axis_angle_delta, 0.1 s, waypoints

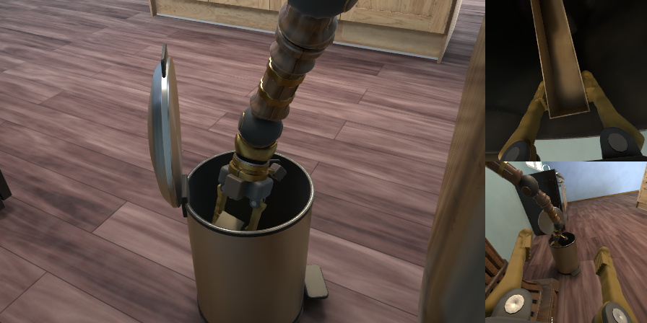R 433 -84 651, -3 100 -7, 91 0 -41, 100. L 266 456 289, -35 10 -93, -11 -99 -7, 47. Camera -196 174 848, 70 39 -59, 47 -88 -2

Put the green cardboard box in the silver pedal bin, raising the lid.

right position: 0.0 0.0 -0.1
left position: 0.0 0.1 -0.5; rotation: 0.41 -0.89 -0.19 0.4; gripper: 4.5
